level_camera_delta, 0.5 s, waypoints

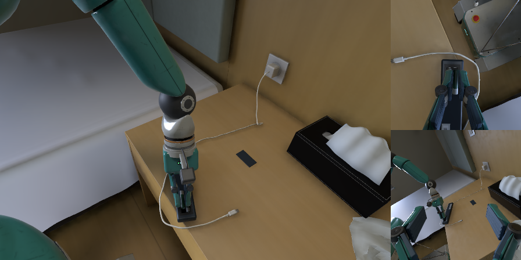R 312 213 12, -36 8 93, 86 41 30, 96. L -21 477 247, 4 91 -40, -99 -3 -16, 9. Camera 1058, 1 71 70, 100 -2 0

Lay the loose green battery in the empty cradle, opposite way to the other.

R500500500 L502513500499499502498
